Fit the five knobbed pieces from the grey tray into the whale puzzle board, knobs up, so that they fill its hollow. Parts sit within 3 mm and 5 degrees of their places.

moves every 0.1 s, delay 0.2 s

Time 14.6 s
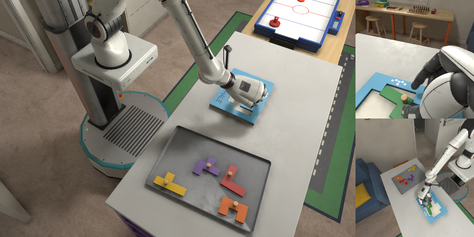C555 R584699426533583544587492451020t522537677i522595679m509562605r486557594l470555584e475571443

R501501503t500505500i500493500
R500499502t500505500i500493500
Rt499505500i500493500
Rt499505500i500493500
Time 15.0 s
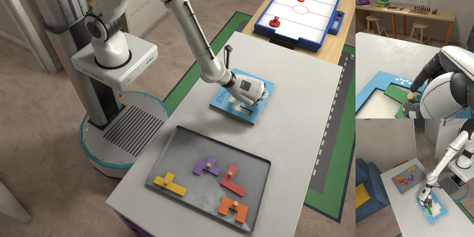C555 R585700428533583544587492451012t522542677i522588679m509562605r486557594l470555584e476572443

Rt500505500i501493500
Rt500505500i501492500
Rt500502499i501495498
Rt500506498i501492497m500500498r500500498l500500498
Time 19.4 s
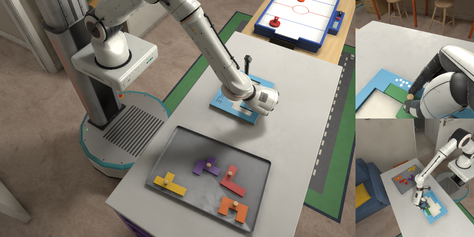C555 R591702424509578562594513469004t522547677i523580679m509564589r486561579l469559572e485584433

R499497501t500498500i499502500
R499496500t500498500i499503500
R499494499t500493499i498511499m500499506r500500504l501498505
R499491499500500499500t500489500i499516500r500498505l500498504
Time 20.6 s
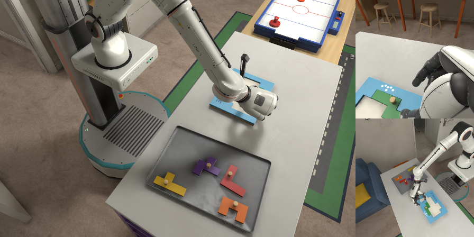C555 R584691408518577562590513458035t521527677i522605678m509563604r486558592l470556582e477578431

R477499453500510500500
R476499452500510500500
R476500454500509500500
R476501453499509500500
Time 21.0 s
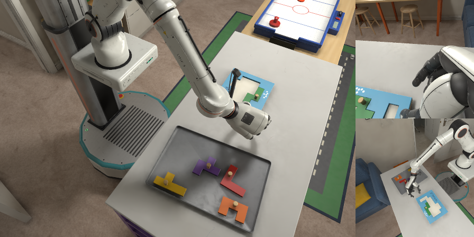C555 R574690387527576559582514445035t521527677i522606678m509562605r486557594l469556584e471578425

R477500454499508500500
R477499453499508500500
R477500454499509499500
R477500454498509499500
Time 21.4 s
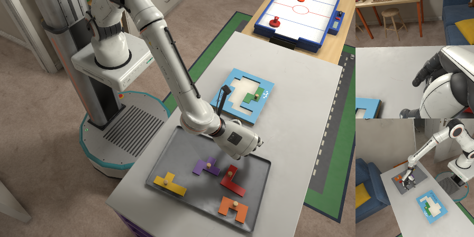C555 R564691366535576555575513435035t521527677i522606678m509562605r486557594l469556584e466580418

R477500454498508499500
R477499454498508499500
R477500455497508499500
R478499455497508499500
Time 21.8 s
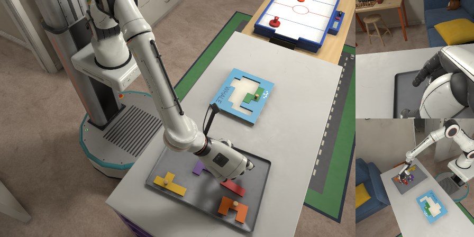C555 R554691345543576549566511426035t521527677i522606678m509562605r486557594l469556584e461583411

R477500455497508499500
R477499454497507498500
R478499455496507498500
R478500456496507499500
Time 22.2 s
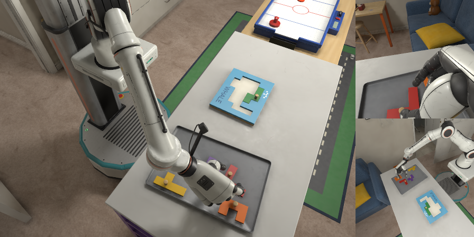C555 R543691322550577541557507418035t521527677i522606678m509562605r486557594l469556584e455590403

R481499463496506499500
R485499471496505499500
R490499480497504499500
R493499487
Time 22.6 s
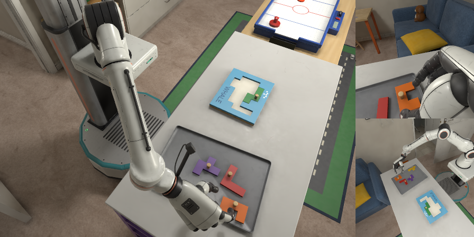C555 R535692304554578532550502413035t521527677i522606678m509562605r486557594l469556584e451596397

R497498493
R499498497499501500500
R499499499
hold
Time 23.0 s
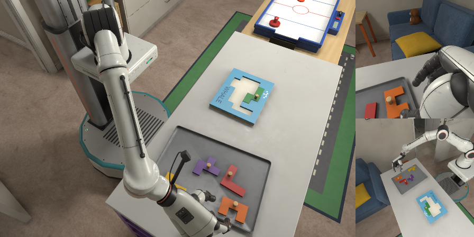C555 R534691300555578531548501412035t521527677i522606678m509562605r486557594l469556584e451598396

hold
R500499502
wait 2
R500498502
R501498502
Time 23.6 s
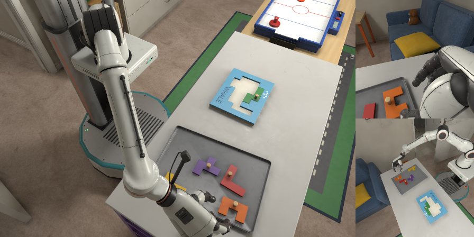C555 R533692300555578530547500412035t521527677i522606678m509562605r486557594l469556584e451598396

hold
hold
hold
R508506506t500506500i500495500
R518513510
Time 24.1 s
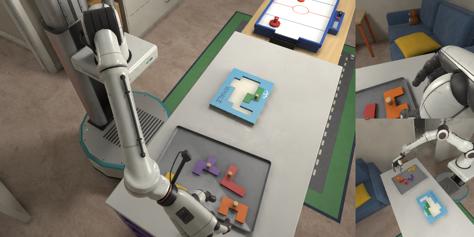C555 R534692300555578530548500412035t521527677i522606678m509562605r486557594l469556584e451598396

R525518513t500506500i500495500
R525518513499501499500t500505500i500495500
R522516513t500505500i499495500
R517514511t500505500i499495500
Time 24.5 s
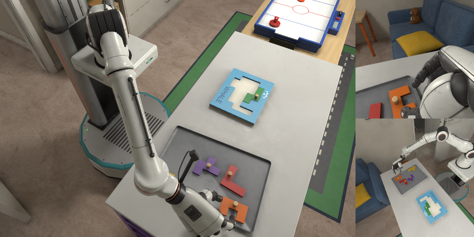C555 R542698304555578530548500412026t521534677i522601678m509562605r486557594l469556584e456601396

R513509508t500505500i500495500
R508505505t500505500i500494500
R504501503t500505500i500494500
R501500502500500500500t500505500i500494500
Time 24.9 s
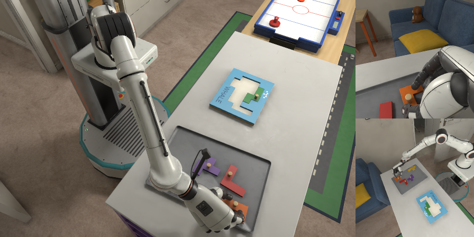C555 R549704307556578529547500412018t522539677i521595678m509562605r486557594l469556584e459602396

Rt500505500i501494500
Rt500505500i501494500
Rt500506500i501494500
Rt499506500i500494500
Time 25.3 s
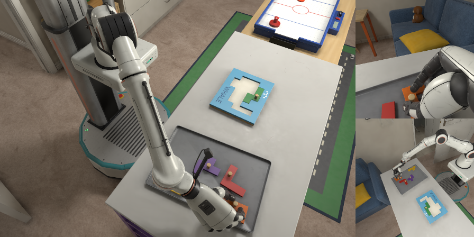C555 R550704308556578529547500412007t522546677i522587678m509562605r486557594l469556584e459603396

Rt499506500i500494500
Rt500504498i500496498
Rt501507497i501493497m500500496r500501497l501500497
Rt501508497i502492497r500500496l501501496
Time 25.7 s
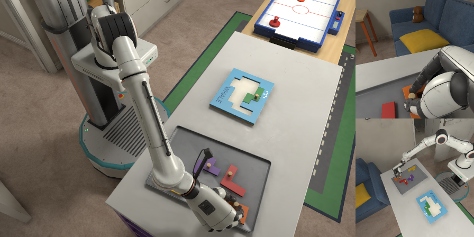C555 R550704308556578529547500412001t521550678i522583679m509562605r486557594l469556584e459603396

Rt501509498m500500495r500500496
Rt501508498i501492498m500500495r500500496l501501496
Rr500500496
Rm500500496r500501496l500501497
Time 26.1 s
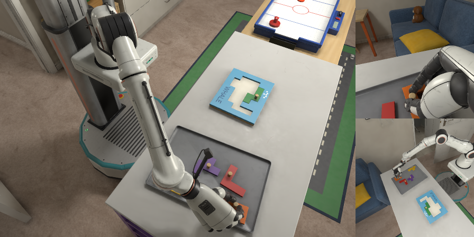C555 R550704308556578529547500412000t521551677i523582678m509562601r486557590l470557581e459603396

Rt501506498i501494498
Rt500502499i500498499m500500501r500500501l500500501
Rt500499500i500501500r500499502
Rt500499500i500502500
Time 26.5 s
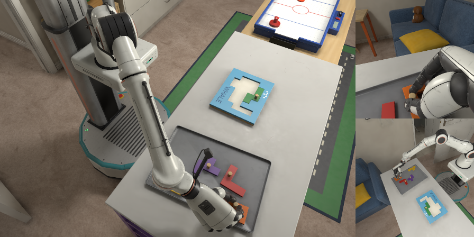C555 R550704308556578529547500412001t521550677i522582678m509562596r486558585l470558577e459603396

Rt500498500i500502500r500500501
Rt500498500i500502500
Rt500495500i499505500m500500501r500500501l501499501
Rt500494500i499507500m500500503r500500503l500499503
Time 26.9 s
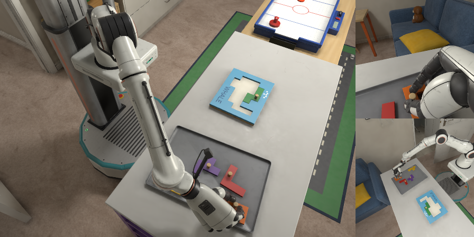C555 R550704308556578529547500412004t521548677i523584678m509562598r486557588l470557579e459603396

Ri499505500l500498504
Rm499500503r499500503
Rm499500503r499500503l500500502
Rl501500502
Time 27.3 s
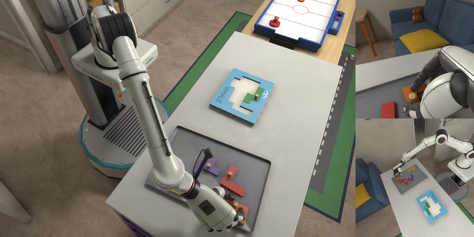C555 R550704308556578529547500412013t521542677i522590678m509562601r486557591l470555583e459603396

R500498501m500500503
hold
R499498501
R498498500
R498498500
R498498500m499500500
hold
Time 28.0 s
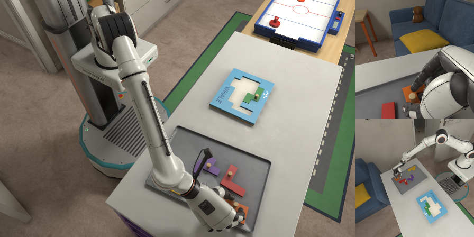C555 R550704307556578529547500412013t521542677i522591678m509562605r486557593l470555584e459603396

hold
Ri501500500
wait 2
R500500500t500505500i501494500m499500500
R500502499
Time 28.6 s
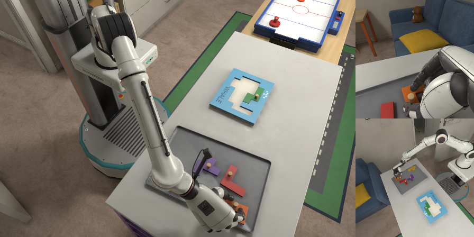C555 R549704307556578529547500412013t521542677i523591678m508562605r486557593l470555584e459603396

Rt500505500i500494500
Rt500505500i500494500
R500499501t500505500i500494500
Rt500505500i501494500
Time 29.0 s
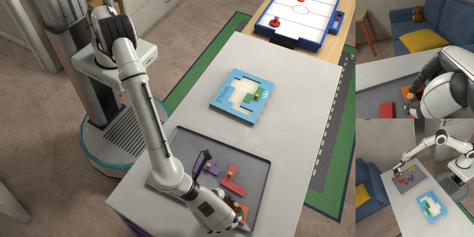C555 R549705307556578530547500412005t521547677i524584679m507562605r486557593l470555584e459604396

R500499501t500503499i500496498m501500500
Rt501507497i501492496m501500496r500501497l500501497
Rt501508497r500500496l501500496
Rt501509498i501492498m500500495r500500496l501501496
